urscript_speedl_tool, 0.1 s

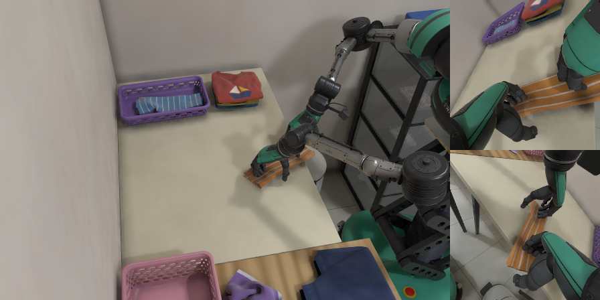R 265 988 1035, 18 98 12, -84 21 -49, 55, tips 15 12 125, 21 82 125, 4 82 125, -13 82 121, -28 84 109. L 152 990 921, 12 99 -9, 80 -15 -58, 62, tips 15 -8 124, 21 -85 125, 4 -86 125, -12 -86 121, -27 -87 110. Base. Camera 1772, 0 69 72, 100 0 0

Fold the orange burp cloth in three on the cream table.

speedl(in_tool([-0.019, -0.009, -0.017, -0.39, -0.06, -0.17]), a=5) # right
rq_move(111) # right
set_thumb([0.000, 0.000, 0.000]) # right
set_index([0.000, 0.000, 0.000]) # right
set_middle([0.000, 0.000, 0.000]) # right
set_ring([0.000, 0.000, 0.000]) # right
set_little([0.000, 0.000, 0.000]) # right
speedl(in_tool([0.000, 0.000, 0.000, 0.00, 0.00, 0.00]), a=5) # left
rq_move(89) # left
set_thumb([0.000, 0.000, 0.000]) # left
set_index([0.000, 0.000, 0.000]) # left
set_middle([0.000, 0.000, 0.000]) # left
set_ring([0.000, 0.000, 0.000]) # left
set_little([0.000, 0.000, 0.000]) # left
set_base([0.000, 0.000, 0.00])
